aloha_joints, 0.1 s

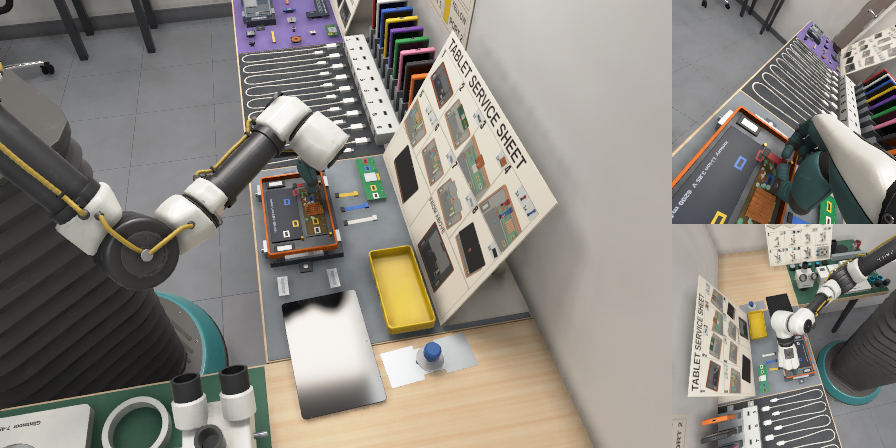R joints 8 33 95 60 -76 -49, 445 -330 800, 0 0 -100, 63 77 0, 2, tips 17 34 107, 18 57 108, 6 45 63, -10 42 56, -22 42 51. Torso joints 372. Base. Camera -60 -851 1541, 48 43 -77, 65 -76 -2
[0.144, 0.572, 1.661, 1.051, -1.328, -0.851, 0.02, 0.017, 0.034, 0.107, 0.018, 0.057, 0.108, 0.006, 0.045, 0.063, -0.010, 0.042, 0.056, -0.022, 0.042, 0.051, 0.372, 0.000, 0.000, 0.000]

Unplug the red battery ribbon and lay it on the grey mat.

[0.239, 0.547, 1.553, 1.044, -1.363, -0.910, 0.00, 0.018, 0.043, 0.103, 0.020, 0.050, 0.104, 0.006, 0.045, 0.063, -0.011, 0.043, 0.056, -0.021, 0.042, 0.051, 0.372, 0.000, 0.000, 0.000]
